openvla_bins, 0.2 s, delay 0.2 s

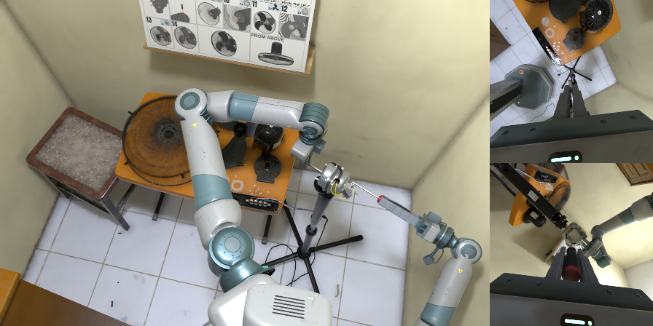R 417 115 1337, -81 -52 28, -36 7 -93, 29. L 190 -4 1410, 3 44 90, 59 -74 34, 7. Base. Camera 2259, -3 -44 -90

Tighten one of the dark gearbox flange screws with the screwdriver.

132 131 127 134 131 125 38 128 128 128 128 128 128 0 128 128 128
